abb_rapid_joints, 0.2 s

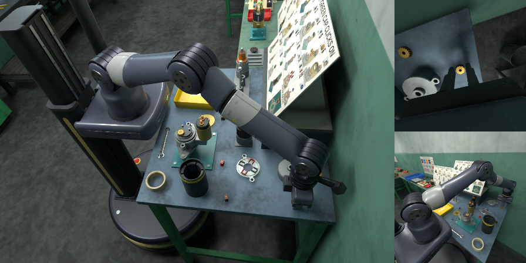R joints 25 77 35 0 68 -25, 649 -271 15, -1 -1 -100, 1 -100 1, 27. Torso joints 529. Base. Camera 536 -653 793, -22 61 -76, 97 17 -14
MoveAbsJ [24.5,77.2,34.9,-0.5,68.0,-24.8], vmax, fine, tool0;
g_MoveTo 27.1;
Set_torso [529.3];
Set_base [0.0,0.0,0.0];

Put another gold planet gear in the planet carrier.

g_MoveTo 15.9;
Set_base [-0.1,0.0,0.0];
